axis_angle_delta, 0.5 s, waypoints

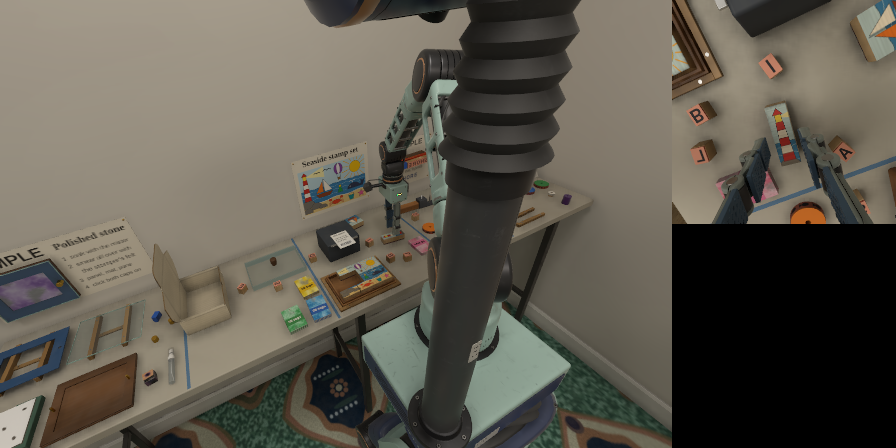R 515 -196 866, -1 0 -100, 99 -15 -1, 38. Base. Camera -217 312 1519, 76 -30 -58, -44 -89 -11

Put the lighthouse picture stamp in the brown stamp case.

position: 0.0 0.1 -2.6; rotation: 0.07 -1.00 0.07 0.4
base: 0.0 0.0 0.0
